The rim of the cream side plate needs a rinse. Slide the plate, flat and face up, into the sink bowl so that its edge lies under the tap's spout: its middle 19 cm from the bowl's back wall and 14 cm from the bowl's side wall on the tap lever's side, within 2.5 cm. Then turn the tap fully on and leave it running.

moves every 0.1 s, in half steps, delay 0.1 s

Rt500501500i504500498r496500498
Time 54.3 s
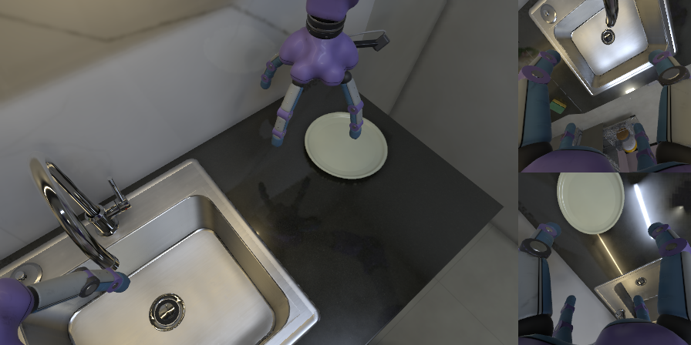C558 R528630370500600500439500421195t500390679i609500679m500609679r391500679 L445601251500600500561500580195t500610679i610500679m500390679r390500679

Rt500506501i514500493r486500493
Rt500530508i516500492r484500492
Rt500530508i516500492r484500492
Rt500530505i514500491r486500491
Rt500534500i512500492r488500492
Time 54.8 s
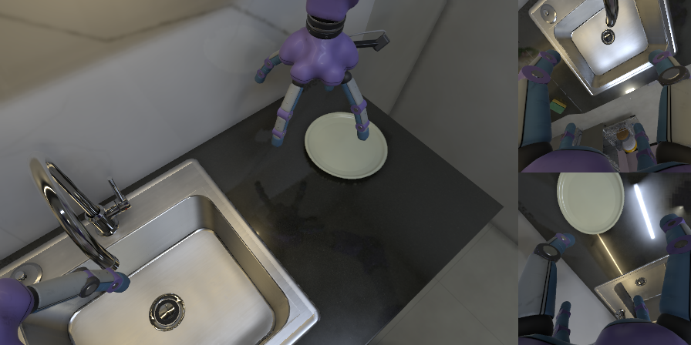C558 R528630370500600500439500421167t500423687i629500669m500609679r371500669 L445601251500600500561500580195t500610679i610500679m500390679r390500679

Rt500536496i510500492r490500492
Rt500535494i507500494r493500494
Rt500533489
Rt500533483
Rt500531480
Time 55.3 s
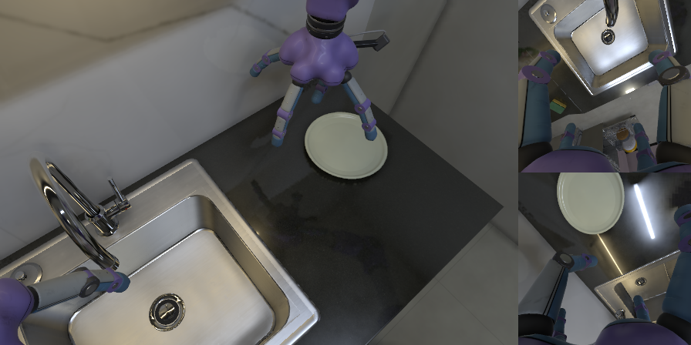C558 R528630370500600500439500421110t500480675i639500661m500609679r361500661 L445601251500600500561500580195t500610679i610500679m500390679r390500679

Rt500525483
Rt500519488
Rt500516489
R496508498496498502500t500516488
R492522497491496507500t500515487
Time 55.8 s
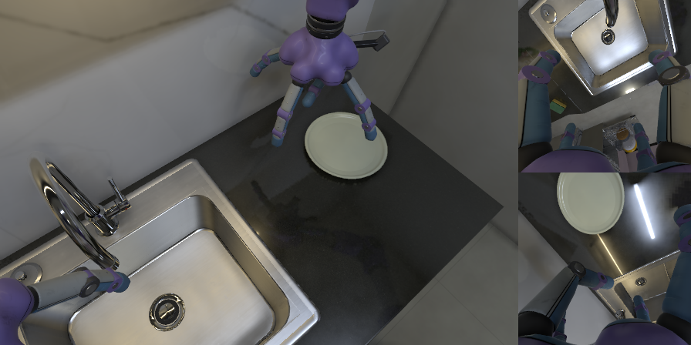C558 R528630369499600499440499420076t500514651i639500661m500609679r361500661 L445601251500600500561500580195t500610679i610500679m500390679r390500679

R486540495483494514500t500514487
R477554492478492520500t500514486
R473562488474490524500t500511487
R471562487474490528500t500507490
R471556485477492530500t500503493
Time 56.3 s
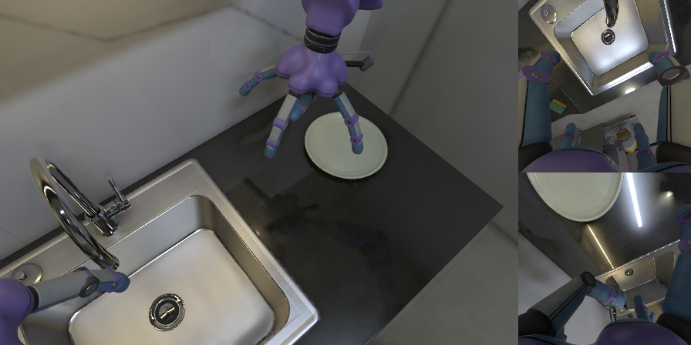C558 R522644366483596479448473419056t500534630i639500661m500609679r361500661 L444601251500600500561500580195t500610679i610500679m500390679r390500679

R469552485479494532500t500501493
R466546483481496536500t500500493
R464540483483496538500
R464534483485498539500
R462528483489500539500
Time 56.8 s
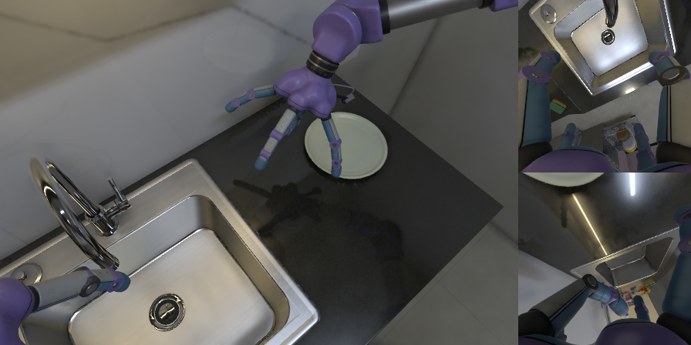C558 R513654361457582463465446423055t500535622i639500661m500609679r361500661 L445601252500600500561500580195t500610679i610500679m500390679r390500679

R460522483492502541500
R461516487496504541500t500499499
R463508489500506540500t500499498
R465500489503510540500
R463494491507512538500
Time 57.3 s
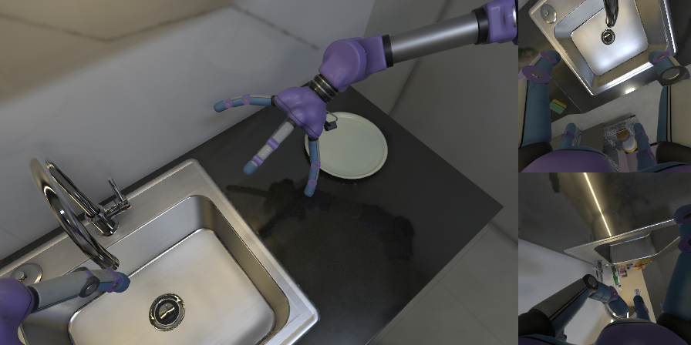C558 R502657358430561462484435426056t500534620i639500661m500609679r361500661 L445601252500600500561500580195t500610679i610500679m500390679r390500679

R463490491509514535500
R465484491511516535500
R467478491515518531500
R469476489520520524500
R473474484526522518500
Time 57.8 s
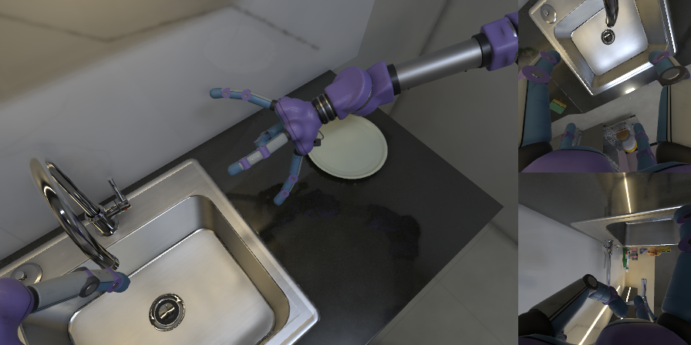C558 R493652356412542480490441420056t500534620i639500661m500609679r361500661 L445601251500600500561500580195t500610679i610500679m500390679r390500679

R478474480529522512500
R488478475528516502500
R496486472529512491500
R503494470529506483500
R513500463530500475500
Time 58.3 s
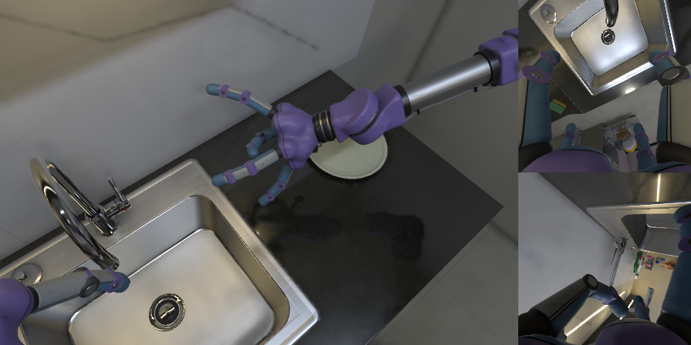C558 R490647351411545502479463409056t500534620i639500661m500609679r361500661 L445601252500600500561500580195t500610679i610500679m500390679r390500679

R519504462530494471500
R523506470526492472500
R528508475524488472500
R528510479521486470500
R531512483519484470500
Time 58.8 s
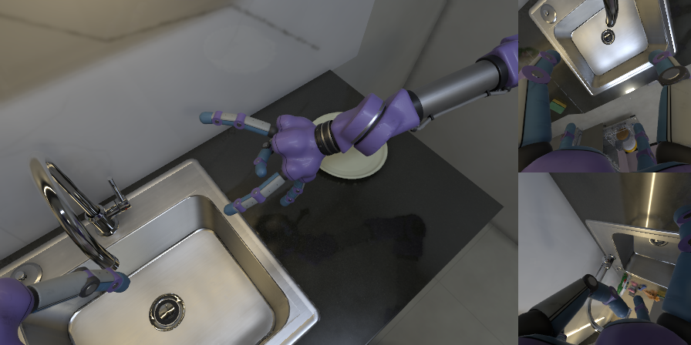C558 R497650344424565509482492402056t500534620i639500661m500609679r361500661 L445601251500600500561500580195t500610679i610500679m500390679r390500679

R533512487517482470500
R536512493517480470500
R536510497515480471500
R536512503513480469500
R537512507513478469500
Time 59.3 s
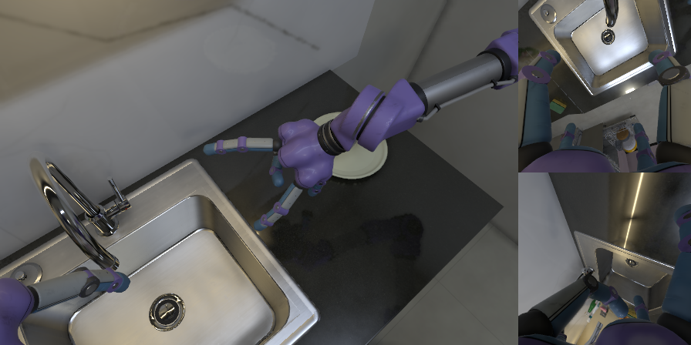C558 R507654342443582508500510400056t500534620i639500661m500609679r361500661 L445601251500600500561500580195t500610679i610500679m500390679r390500679

R537512513511478469500
R540512517509478469500
R540512523507478469500
R541512529507476469500
R543512534505476469500
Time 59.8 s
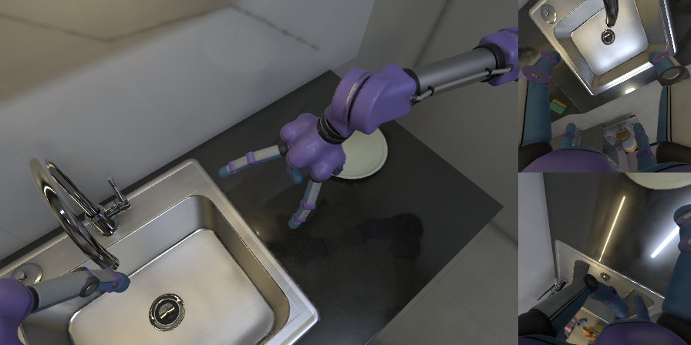C558 R518658346465594506526515405056t500534620i639500661m500609679r361500661 L445601251500600500561500580195t500610679i610500679m500390679r390500679

R544512540503478470500
R546510546501478470500
R547512550497476468500
R549514558493478468500
R554516562491478469500
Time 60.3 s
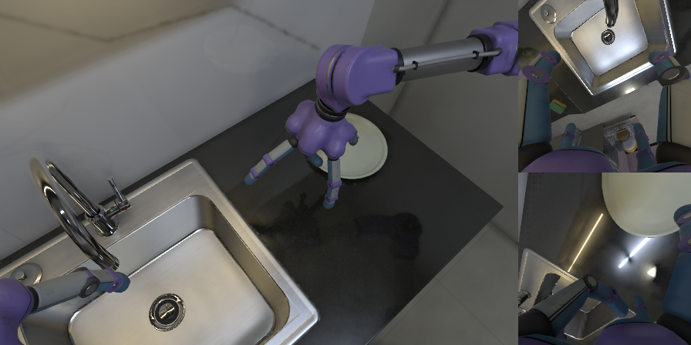C558 R531661357491600500549504413056t500534620i639500661m500609679r361500661 L445601251500600500561500580195t500610679i610500679m500390679r390500679

R558518567489478471500
R560520569485480471500
R567524572481482472500
R571528572478484474500
R574534570474486476500
